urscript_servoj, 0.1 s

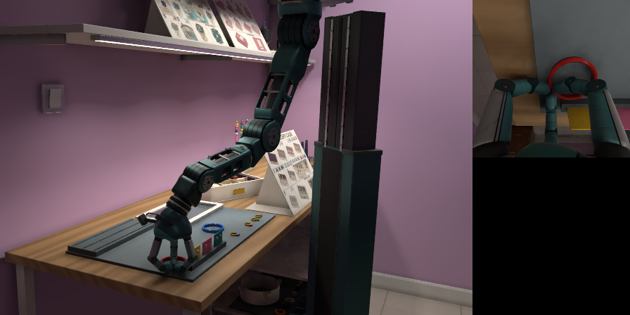R joints -27 23 56 -13 -40 -160, 519 206 9, 0 1 -100, -97 -24 0, 6, tips 0 -11 136, 10 6 137, -10 6 136. Torso joints 772. Base. Camera 783 1263 489, -37 -91 -17, -93 37 2
servoj([-0.4689, 0.3989, 0.9732, -0.2242, -0.6948, -2.7890])
rq_move(244)
set_thumb([0.000, -0.011, 0.136])
set_index([0.010, 0.006, 0.137])
set_middle([-0.010, 0.006, 0.136])
set_torso([0.772])
set_base([0.000, 0.000, 0.0000])

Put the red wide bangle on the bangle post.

rq_move(255)
set_thumb([0.000, -0.008, 0.134])
set_index([0.004, 0.002, 0.133])
set_middle([-0.005, 0.003, 0.132])
set_base([0.000, 0.000, 0.0001])
